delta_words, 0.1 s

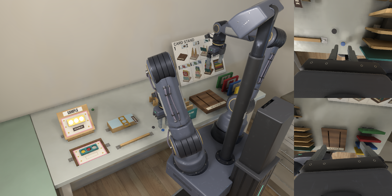R 419 702 1324, 0 100 0, 76 0 65, 110. L 108 888 982, 0 100 0, 86 0 51, 31. Base. Camera 932, 1 59 81, 100 -2 0

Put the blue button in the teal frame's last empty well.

R tipaway 0 L down 7 away 1 B500500500
